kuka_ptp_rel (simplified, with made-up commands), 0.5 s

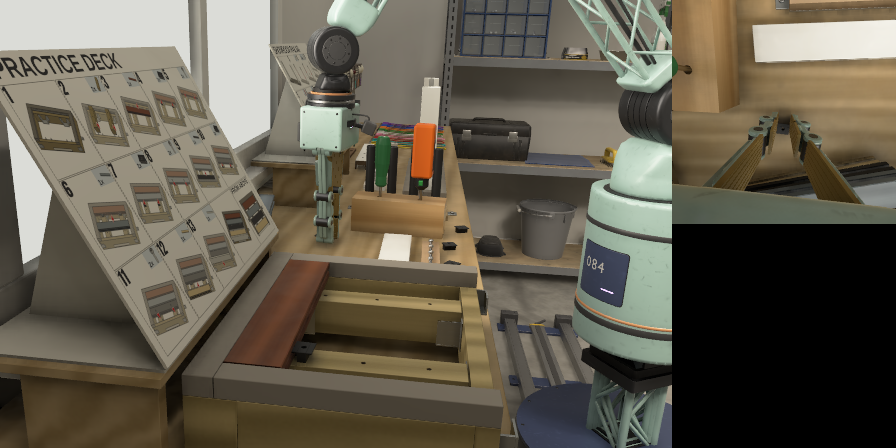R joints 10 38 112 0 30 29, 725 -126 27, 0 0 -100, 63 78 0, 23. Torso joints 17. Base. Camera 1155 1000 388, -35 -89 -28, -93 36 3

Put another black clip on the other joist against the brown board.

PTP_REL {A1 -5.12, A2 -4.40, A3 -3.28, A4 -0.03, A5 7.81, A6 3.61}
GRIP(0.3)
